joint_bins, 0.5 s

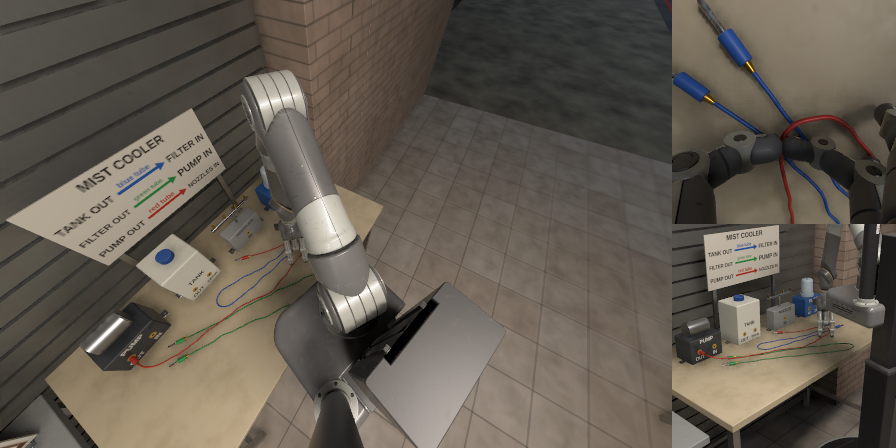R joints 16 46 4 125 -23 10 -144, 459 -85 28, 1 0 -100, -85 53 -1, 0, tips 0 -14 158, 30 95 176, 0 7 160, -30 95 176. Torso joints 883. Base. Camera -9 109 918, 39 -37 -85, -68 -73 0

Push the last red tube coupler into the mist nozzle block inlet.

136 124 119 152 123 106 131 0 128 128 128 128 128 128 128 128 128 128 128 128 128 128 128 128
